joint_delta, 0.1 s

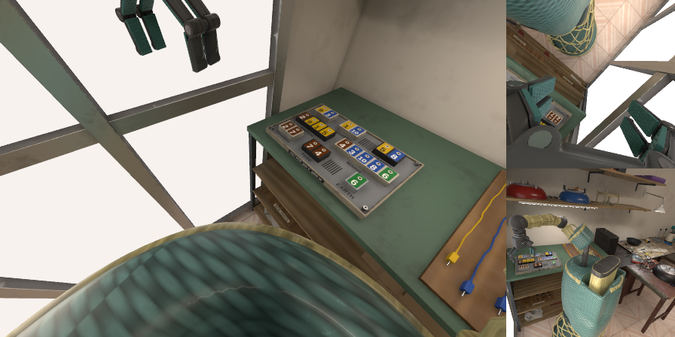R joints 128 -5 111 97 130 98 -68, 315 308 337, 0 0 -100, 0 100 0, 112. Torso joints 422. Base. Head 32 52. Camera 114 39 443, 52 32 -79, 53 -85 0

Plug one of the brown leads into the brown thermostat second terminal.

R500500500500500500500501 B501500468
